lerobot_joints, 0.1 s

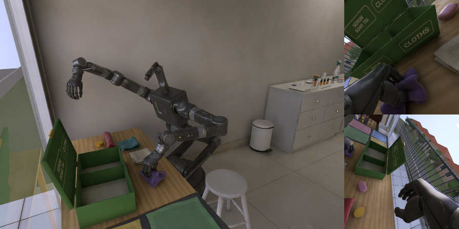R joints 143 12 -108 28 -46 83 151, 694 -133 1073, 0 0 -100, 68 74 0, 28, tips 15 26 124, 21 68 126, 4 68 125, -13 69 122, -28 71 109. L joints 62 88 -49 111 77 -50 16, 514 420 728, 1 0 -100, -98 18 -1, 14, tips 16 -35 123, 21 -64 125, 4 -64 125, -13 -62 122, -28 -60 109. Torso joints 98. Base. Camera 978 1249 1419, -56 -75 -35, -80 60 -1
{"right_j1.pos": 142.9, "right_j2.pos": 12.3, "right_j3.pos": -108.1, "right_j4.pos": 27.5, "right_j5.pos": -46.2, "right_j6.pos": 83.3, "right_j7.pos": 151.2, "right_grip.pos": 29, "right_thumb_x.pos": 14.8, "right_thumb_y.pos": 25.6, "right_thumb_z.pos": 124.1, "right_index_x.pos": 20.9, "right_index_y.pos": 68.1, "right_index_z.pos": 125.6, "right_middle_x.pos": 4.2, "right_middle_y.pos": 68.4, "right_middle_z.pos": 125.5, "right_ring_x.pos": -12.6, "right_ring_y.pos": 68.6, "right_ring_z.pos": 121.6, "right_little_x.pos": -27.9, "right_little_y.pos": 70.6, "right_little_z.pos": 109.0, "left_j1.pos": 62.2, "left_j2.pos": 88.4, "left_j3.pos": -48.7, "left_j4.pos": 111.3, "left_j5.pos": 77.3, "left_j6.pos": -49.6, "left_j7.pos": 16.4, "left_grip.pos": 14, "left_thumb_x.pos": 15.8, "left_thumb_y.pos": -34.9, "left_thumb_z.pos": 122.7, "left_index_x.pos": 20.6, "left_index_y.pos": -64.0, "left_index_z.pos": 125.3, "left_middle_x.pos": 3.9, "left_middle_y.pos": -63.6, "left_middle_z.pos": 125.0, "left_ring_x.pos": -12.7, "left_ring_y.pos": -61.7, "left_ring_z.pos": 122.1, "left_little_x.pos": -27.8, "left_little_y.pos": -60.1, "left_little_z.pos": 109.5, "t1.pos": 97.6, "forward.pos": 0.0, "left.pos": 0.0, "turn_left.pos": 0.0}

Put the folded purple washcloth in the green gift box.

{"right_j1.pos": 142.9, "right_j2.pos": 12.2, "right_j3.pos": -108.1, "right_j4.pos": 27.3, "right_j5.pos": -46.2, "right_j6.pos": 83.4, "right_j7.pos": 151.2, "right_grip.pos": 29, "right_thumb_x.pos": 14.9, "right_thumb_y.pos": 25.3, "right_thumb_z.pos": 124.2, "right_index_x.pos": 20.9, "right_index_y.pos": 68.0, "right_index_z.pos": 125.6, "right_middle_x.pos": 4.2, "right_middle_y.pos": 68.4, "right_middle_z.pos": 125.5, "right_ring_x.pos": -12.6, "right_ring_y.pos": 69.0, "right_ring_z.pos": 121.6, "right_little_x.pos": -27.8, "right_little_y.pos": 70.8, "right_little_z.pos": 109.0, "left_j1.pos": 62.3, "left_j2.pos": 88.5, "left_j3.pos": -48.6, "left_j4.pos": 111.3, "left_j5.pos": 77.8, "left_j6.pos": -50.4, "left_j7.pos": 16.1, "left_grip.pos": 0, "left_thumb_x.pos": 18.6, "left_thumb_y.pos": -60.9, "left_thumb_z.pos": 111.6, "left_index_x.pos": 20.2, "left_index_y.pos": -46.5, "left_index_z.pos": 119.1, "left_middle_x.pos": 4.7, "left_middle_y.pos": -55.7, "left_middle_z.pos": 122.4, "left_ring_x.pos": -12.2, "left_ring_y.pos": -58.2, "left_ring_z.pos": 121.2, "left_little_x.pos": -27.0, "left_little_y.pos": -60.3, "left_little_z.pos": 109.4, "t1.pos": 97.3, "forward.pos": 0.1, "left.pos": 0.0, "turn_left.pos": 0.0}
